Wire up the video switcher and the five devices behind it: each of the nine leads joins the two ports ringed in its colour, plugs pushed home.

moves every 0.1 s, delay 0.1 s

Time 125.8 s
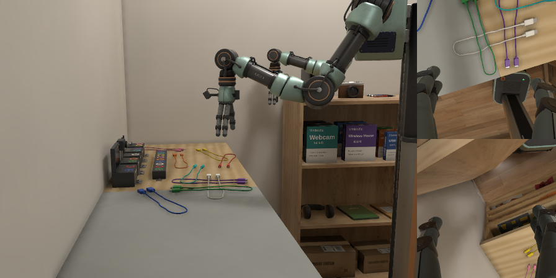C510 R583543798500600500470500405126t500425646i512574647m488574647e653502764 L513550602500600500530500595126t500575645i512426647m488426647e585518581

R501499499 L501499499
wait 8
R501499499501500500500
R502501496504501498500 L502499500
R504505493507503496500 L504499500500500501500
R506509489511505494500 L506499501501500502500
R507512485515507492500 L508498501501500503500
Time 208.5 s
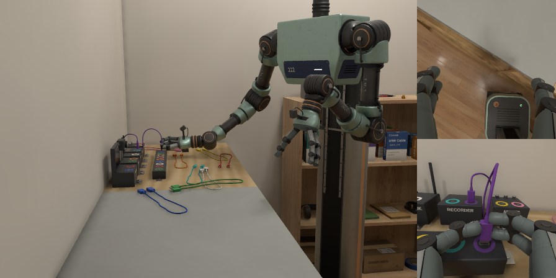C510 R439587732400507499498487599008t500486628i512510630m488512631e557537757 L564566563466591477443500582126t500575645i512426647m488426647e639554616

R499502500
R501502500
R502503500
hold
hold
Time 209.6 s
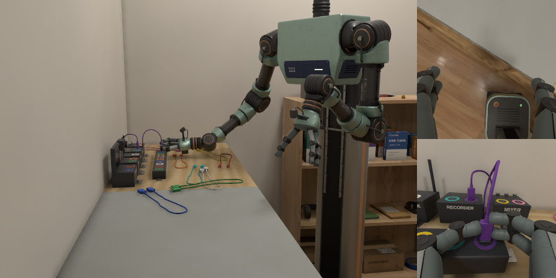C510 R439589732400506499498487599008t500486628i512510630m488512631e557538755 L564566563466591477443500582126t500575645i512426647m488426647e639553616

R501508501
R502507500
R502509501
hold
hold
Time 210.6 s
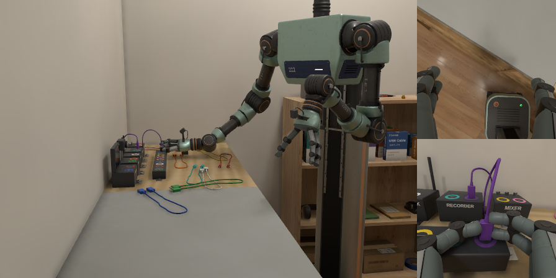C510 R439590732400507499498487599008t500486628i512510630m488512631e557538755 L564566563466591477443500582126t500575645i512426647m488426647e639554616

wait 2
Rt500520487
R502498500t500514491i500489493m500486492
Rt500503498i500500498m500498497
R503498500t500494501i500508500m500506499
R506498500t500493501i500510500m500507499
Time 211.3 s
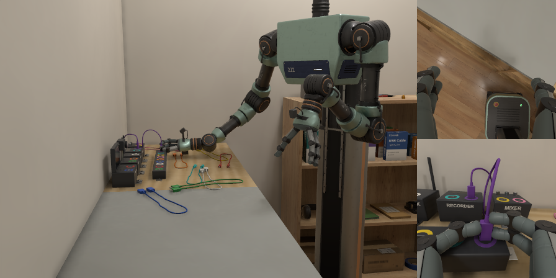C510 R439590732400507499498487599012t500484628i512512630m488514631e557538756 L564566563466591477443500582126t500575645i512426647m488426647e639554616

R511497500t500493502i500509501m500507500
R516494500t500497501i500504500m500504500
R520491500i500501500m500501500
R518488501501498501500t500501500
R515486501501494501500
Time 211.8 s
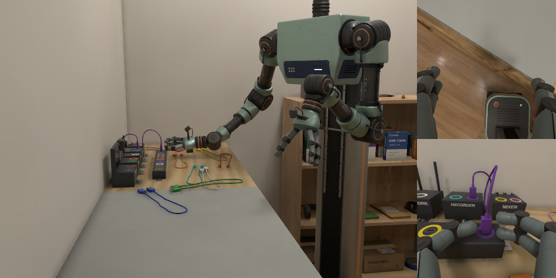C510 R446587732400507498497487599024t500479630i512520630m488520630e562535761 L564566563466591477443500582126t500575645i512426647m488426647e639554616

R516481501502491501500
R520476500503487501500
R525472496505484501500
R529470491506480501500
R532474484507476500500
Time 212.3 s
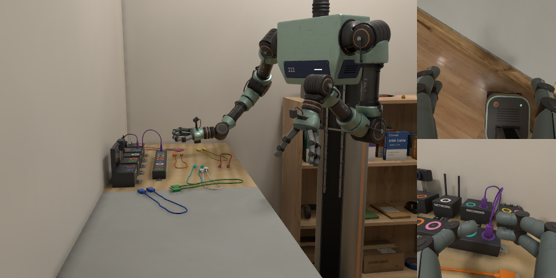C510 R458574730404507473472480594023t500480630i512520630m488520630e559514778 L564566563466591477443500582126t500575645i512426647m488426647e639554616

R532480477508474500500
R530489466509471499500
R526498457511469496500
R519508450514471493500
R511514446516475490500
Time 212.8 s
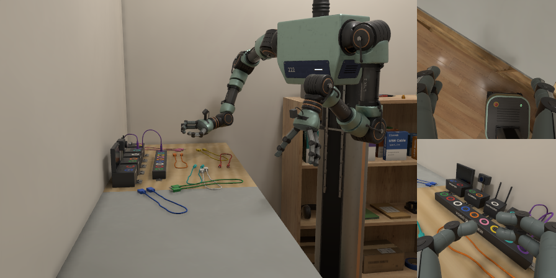C510 R472572711430521432429468563023t500480630i512520630m488520630e540491782 L564566563466591477443500582126t500575645i512426647m488426647e639553616

R504514451518480490500
R502512458519483490500
R501510467519487490500
R503509476519489491500
R506509483520491491500
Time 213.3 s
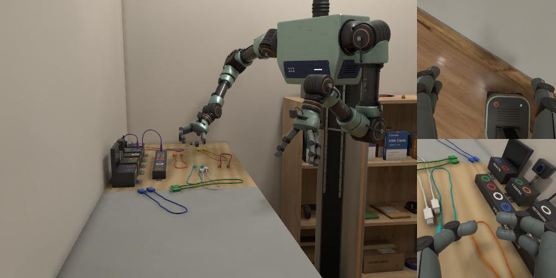C510 R474579690457555428410468529023t500480630i512520630m488520630e533492779 L564566563466591477443500582126t500575645i512426647m488426647e639554616

R507509489520493492500
R508508495519496493500
R509507498519497493500
R508508501518499494500
R507508502518500494500
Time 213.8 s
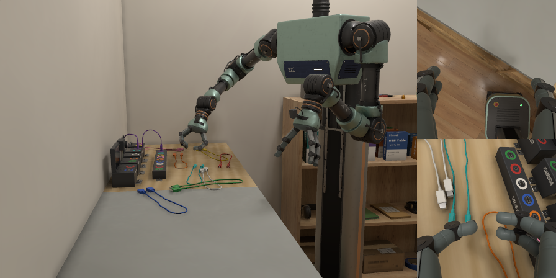C510 R477584688471581449404473512023t500480630i512520630m488520630e537504776 L564566563466591477443500582126t500575645i512426647m488426647e639554616

R506509502517501494500
R505509501517502493500
R504511500517504493500
R504512499517505492500
R504513497517505490500
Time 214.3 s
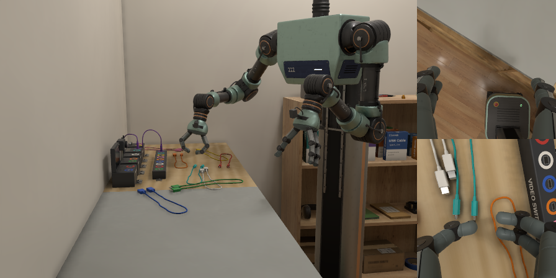C510 R479590689480595477402482510023t500480630i512520630m488520630e545530761 L564566563466591477443500582126t500575645i512426647m488426647e639554616

R505512495518506489500
R505510494517505489500
R506508493516505489500
R506505495513504491500
R505502497509503494500
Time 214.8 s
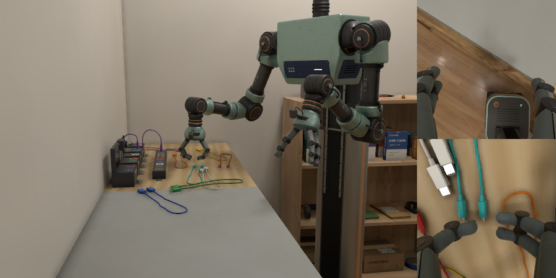C510 R481596686498600505401497516023t500480630i512520630m488520630e545547732 L564566563466591477443500582126t500575645i512426647m488426647e639553616

R503501499505501497500
hold
R501499501
R500499501500500500500
hold
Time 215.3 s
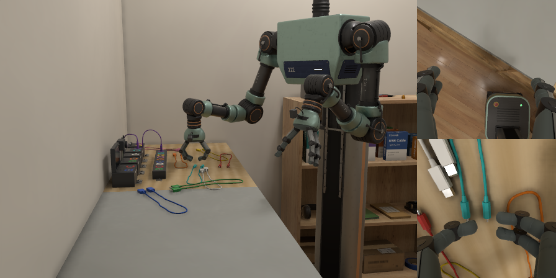C510 R482596686501600509401500517023t500480630i512520630m488520630e545548728 L564566563466591477443500582126t500575645i512426647m488426647e639553616

R501499500
R501500499
R498505494t500502498i500498499m500498499
R495511490t500500499i500499500m500500501
R496512492t500503498i500498499m500498499
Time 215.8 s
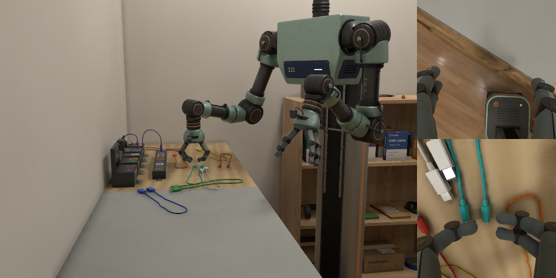C510 R481599684501600509401500517022t500480629i512519630m488519630e544549724 L564566563466591477443500582126t500575645i512426647m488426647e639553616

R499510496500500500500t500505498i500496498m500496498
R501506499t500507498i500495498m500494498
R501503501t500498502i500501501m500501501
R498501502500497500500
R494502502500494500500t500494503
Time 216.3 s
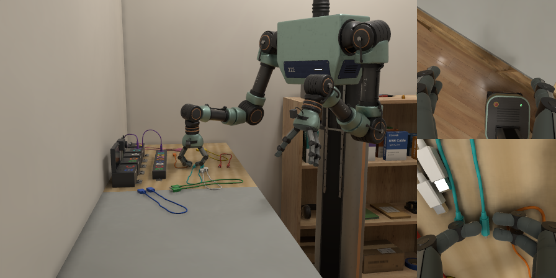C510 R480602683502600509401500515017t500483629i512517630m488517630e544549722 L564566563466591477443500582126t500575645i512426647m488426647e639553616

R492504501500493500500t500496502
R493506502500494500500
R496507502t500499501
R500507502t500500501
R502507502
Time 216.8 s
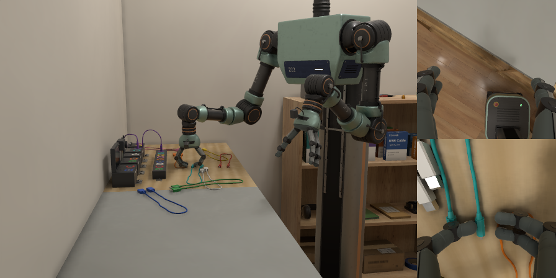C510 R477602683502600509400501507022t500479629i512518630m488519630e542548721 L564566563466591477443500582126t500575645i512426647m488426647e639553616

hold
Rt500500502
hold
Rt500500502
hold
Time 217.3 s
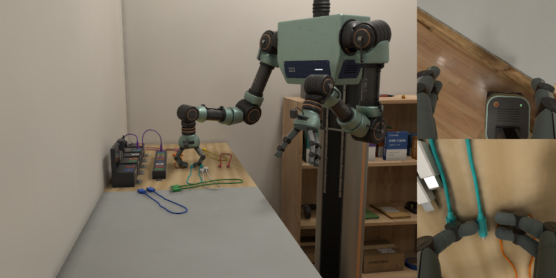C510 R477603683502600509400502507020t500482629i512518630m488519630e542548721 L564566563466591477443500582126t500575645i512426647m488426647e639554616

hold
hold
Rt500499501i500500502m500500501
hold
R503499501t500499500
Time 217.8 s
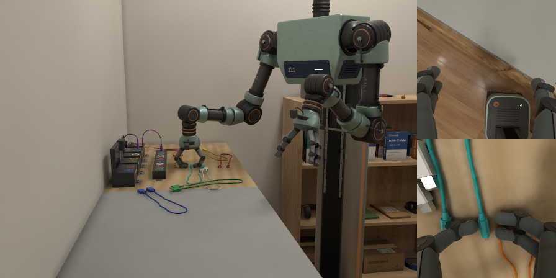C510 R477603683500600509400500507021t500480631i512519630m488519630e543548722 L564566563466591477443500582126t500575645i512426647m488426647e639554616

R502496501500499500500i500500502
R496497502500495500500t500500499
R492498502500492500500
R494502501i500500499
R499506500500499500500
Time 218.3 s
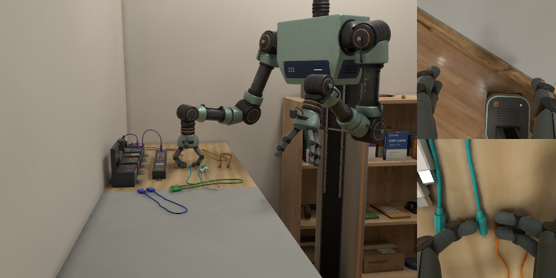C510 R475603684500600509400500500021t500480630i512518631m488518631e541548722 L564566563466591477443500582126t500575645i512426647m488426647e639554616

R502505500
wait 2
Ri500501503
hold
R504501499500497499500
R506501498500494499500i500502504
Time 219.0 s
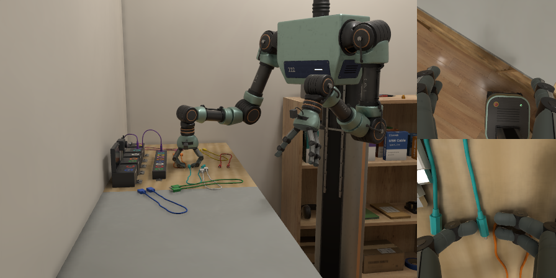C510 R474603684499600509400499500021t500480630i512518629m488518631e541548722 L564566563466591477443500582126t500575645i512426647m488426647e639553616

R505502497500492499500
R504504497500492499500
R503504498500495499500
R504504498
hold
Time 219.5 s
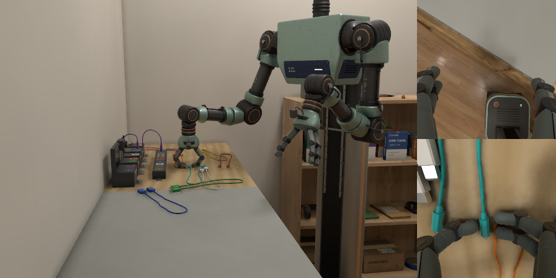C510 R475603683498600509401499489021t500480630i512518630m488518631e542548722 L564566563466591477443500582126t500575645i512426647m488426647e639553616

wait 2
Rt500505500i500497502m500496500
Ri500495501m500495500
Rt500505500i500500501m500495500
Rt500504500i500501500m500495500
Rm500495500
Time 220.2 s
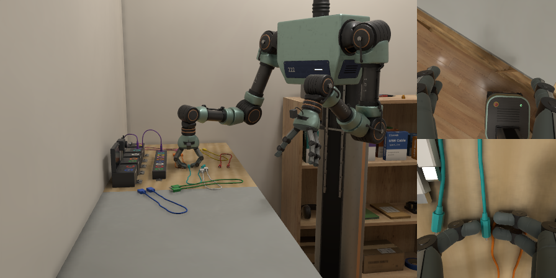C510 R475603683498600509401499489014t500485630i512517630m488514631e542548721 L564566563466591477443500582126t500575645i512426647m488426647e639554616

Rt500503499m500494499
Rt500499499m500499499
Rt500500499i500499501m500497499
Rt500502498i500498500m500495498
Rt500504498
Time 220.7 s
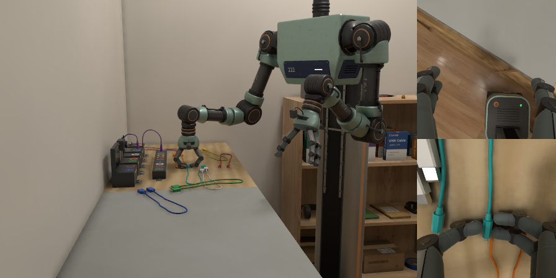C510 R475603683498600509401499489011t500487629i512517629m488514631e542548721 L564566563466591477443500582126t500575645i512426647m488426647e639554616

R503502500
R503500500i500499501
R503496501
R503492501i500498501
R502489501i500498500m500496498
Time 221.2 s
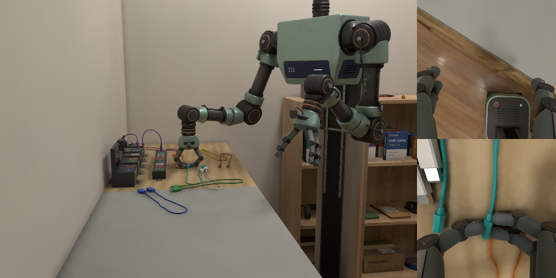C510 R476603683499600509401500489008t500489628i512515629m488512631e542548722 L564566563466591477443500582126t500575645i512426647m488426647e639554616

R501492500
Rm500495498
hold
R501499500t500503498
hold
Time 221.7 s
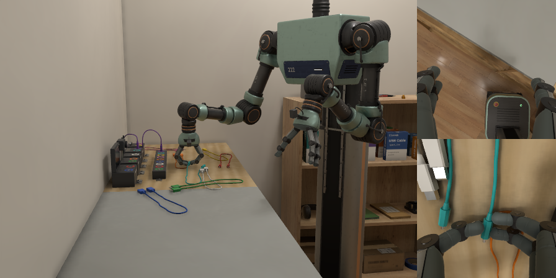C510 R476600683499600509401500489008t500488628i512515630m488511631e542548722 L564566563466591477443500582126t500575645i512426647m488426647e639554616

hold
hold
R501500501
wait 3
R500503500
R501507500
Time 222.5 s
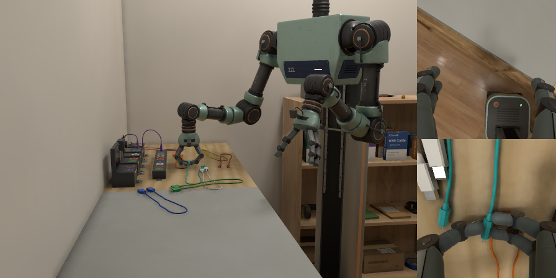C510 R476601683499600509401500489008t500488628i512515630m488511631e542548722 L564566563466591477443500582126t500575645i512426647m488426647e639553616

R501508500
R501505500
R501502500
hold
hold
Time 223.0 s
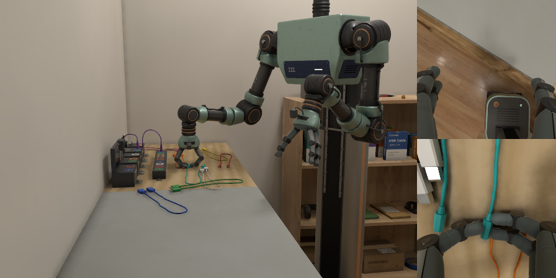C510 R475603683499600509401500489007t500488628i512514629m488511630e542548721 L564566563466591477443500582126t500575645i512426647m488426647e639553616

Rt500502499m500497499
Rt500499500i500501501m500501500
Rt500494501i500503502m500506501
Rt500493501i500504502m500507501
Rt500494501i500504502m500508501
Ri500505503m500507501
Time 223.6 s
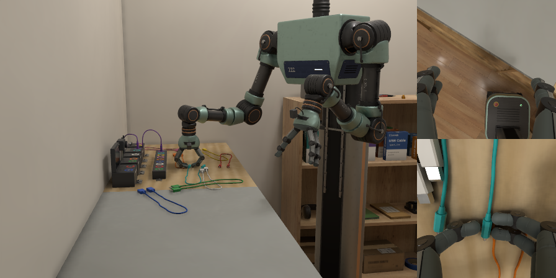C510 R476603683499600509401500489017t500482629i512515629m488516630e543548721 L564566563466591477443500582126t500575645i512426647m488426647e639553616

Rt500499500i500505503m500504500
Ri500506503m500501500
Rm500499500
R500502500i500507504
R500503500i500507504
R500503500i500508505m500499500
R500504500i500509505
hold
Ri500510506
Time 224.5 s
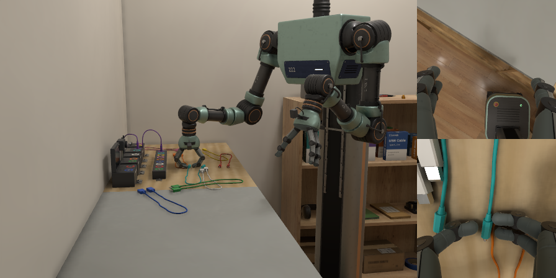C510 R476604683498600509401499489019t500481629i512515628m488518631e543548721 L564566563466591477443500582126t500575645i512426647m488426647e639553616

Ri500511506
Ri500511507
Rt500505500i500500504m500495500
Ri500498503
Rt500505500i500498502m500495500
Rt500504500i500498502m500495500
Rt500498500i500498502m500495500
Rt500498500i500503503m500495500
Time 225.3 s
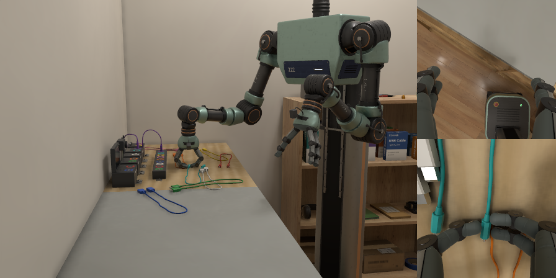C510 R475604683498600509401499489009t500486630i512512628m488512631e542548721 L564566563466591477443500582126t500575645i512426647m488426647e639554616

Rm500494499
Rm500494499
Rt500501500i500502503m500498499
Rt500504499i500501502m500497498
Rt500506498i500499501m500495497
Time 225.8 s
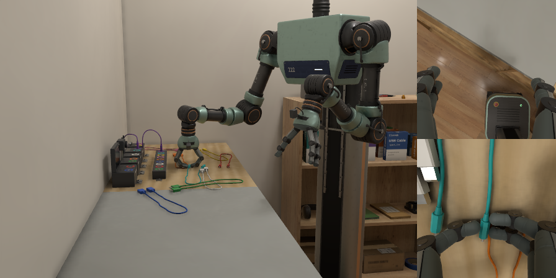C510 R475603683498600509401499489010t500484629i512512628m488510632e542548721 L564566563466591477443500582126t500575645i512426647m488426647e639554616

hold
R504502500
R504499500
R503495500i500498501
R502491501
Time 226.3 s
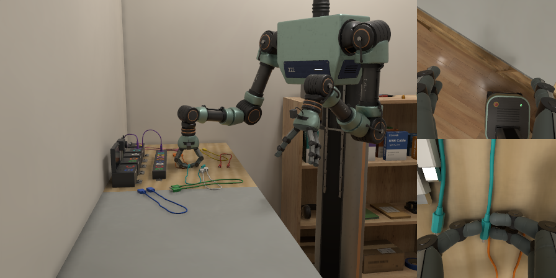C510 R475603683499600509401500489008t500486629i512512629m488510632e542548721 L564566563466591477443500582126t500575645i512426647m488426647e639554616

R501490501t500504498
Rm500494497
Ri500498499
R501499500
hold
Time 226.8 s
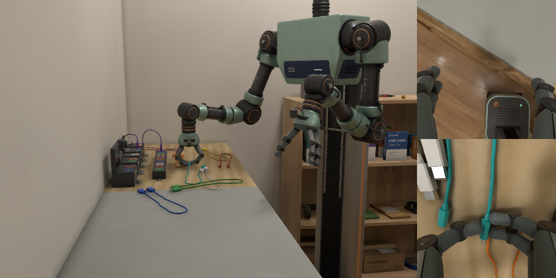C510 R476601683499600509401500489007t500487629i512512630m488510632e542548722 L564566563466591477443500582126t500575645i512426647m488426647e639554616

R501496501499500500500t500509495i500494497m500490494
R500491502496500500500t500515490i500488493m500485490
R499484504492500499500t500519487i500484491m500481487
R498477506489500498500t500519487
R495472511487501497500
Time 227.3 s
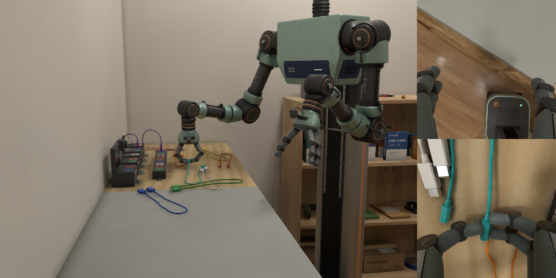C510 R475596684500600501401500489005t500488628i512511630m488509631e539545731 L564566563466591477443500582126t500575645i512426647m488426647e639553616

R493469516486502497500t500519487m500481488
R490468520487503497500i500485491
R487469523488505498500
R482471525488507499500
R478475526488509499500
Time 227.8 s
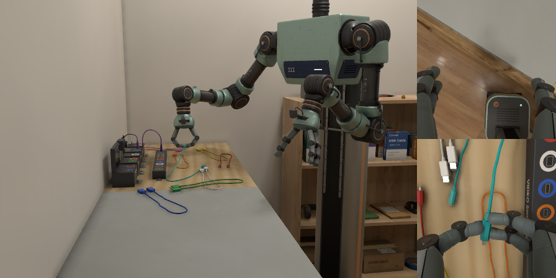C510 R469581693503598479400502494004t500489628i512510630m488509631e529524758 L564566563466591477443500582126t500575645i512426647m488426647e639554616

R472478526487512501500
R464480526486516505500
R458484523485519509500
R454489517483520512500
R455494512482520516500
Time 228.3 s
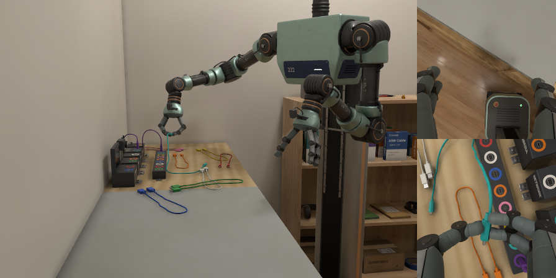C510 R451571705487589457402496521004t500489628i512510630m488509631e524498772 L564566563466591477443500582126t500575645i512426647m488426647e639553616

R456497511482521519500
R462500510483521521500
R468503509483522522500
R475506509483523523500
R479507508483524523500
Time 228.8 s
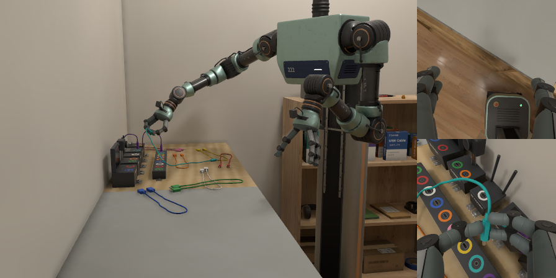C510 R428570710441560446423477559004t500489628i512510630m488509631e530504773 L564566563466591477443500582126t500575645i512426647m488426647e639554616

R484507504485522521500
R487507502488521517500
R489507501490521514500
R488509500491524514500
R487511498491528514500
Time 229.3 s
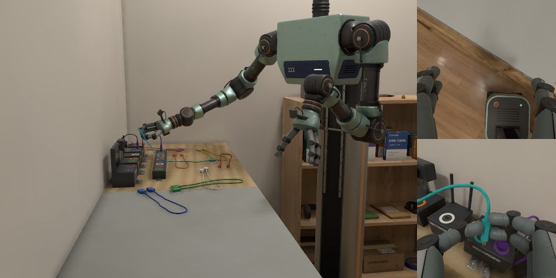C510 R419574714409525467461476589004t500489628i512510630m488509631e540530759 L564566563466591477443500582126t500575645i512426647m488426647e639554616

R489510495493527511500
R492510493495525508500
R495507494497519505500
R498504496498513503500
R500501499499507502500
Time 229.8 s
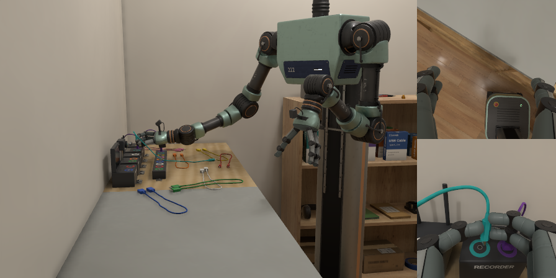C510 R414579712401509505504482598004t500489628i512510630m488509631e540544736 L564566563466591477443500582126t500575645i512426647m488426647e639553616

R501500500500503501500
hold
hold
hold
hold
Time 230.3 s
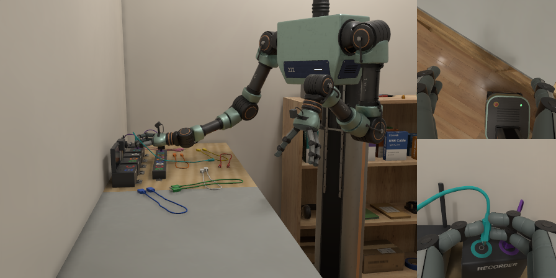C510 R413579712401508510508482598004t500489628i512510630m488509631e540545734 L564566563466591477443500582126t500575645i512426647m488426647e639553616

hold
hold
R501502500499500503500
R502506499498500505500
R502506498
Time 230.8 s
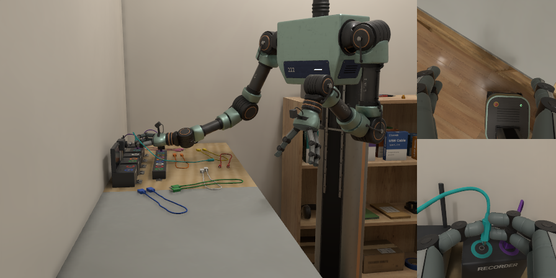C510 R413580712401505510509483598004t500489628i512510630m488509631e540545732 L564566563466591477443500582126t500575645i512426647m488426647e639554616

R501503499
R500502500500500501500
R500502500
R500502500
R501503500
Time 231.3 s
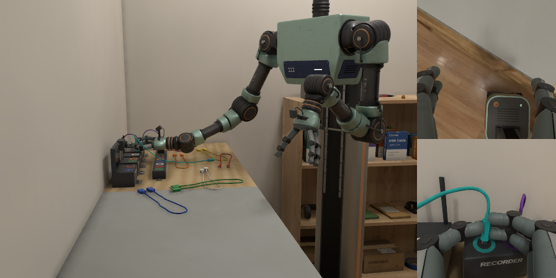C510 R413582712401503510509484598004t500489628i512510630m488509631e539545730 L564566563466591477443500582126t500575645i512426647m488426647e639553616

hold
hold
R501500500
R501497500500500500500
R502493500
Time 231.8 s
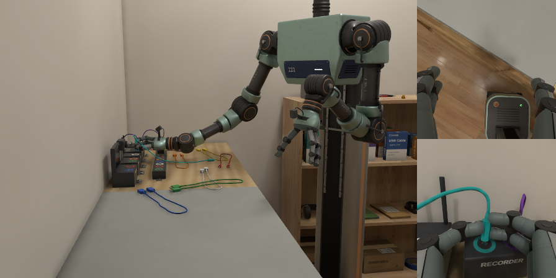C510 R413582712401503510509484598004t500489628i512510630m488509631e539545730 L564566563466591477443500582126t500575645i512426647m488426647e639554616

R503488500
R507484501
R509482501
R507487501
hold
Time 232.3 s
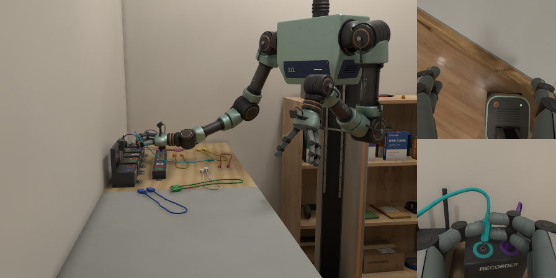C510 R416576712401502510509484598004t500489628i512510630m488509631e542545735 L564566563466591477443500582126t500575645i512426647m488426647e639553616

hold
hold
hold
hold
R502497501499495499500
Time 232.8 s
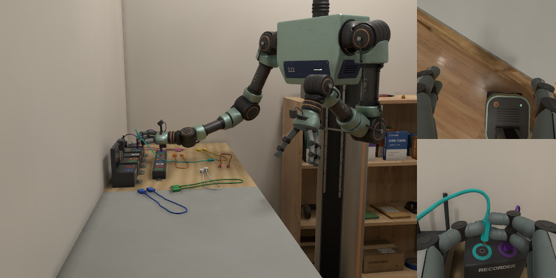C510 R416576712401502510509484598004t500489628i512510630m488509631e542545735 L564566563466591477443500582126t500575645i512426647m488426647e639554616

R503495503499490497500
R505493505499484495500
R507491505498479492500
R510490505499476488500
R512490503500474484500
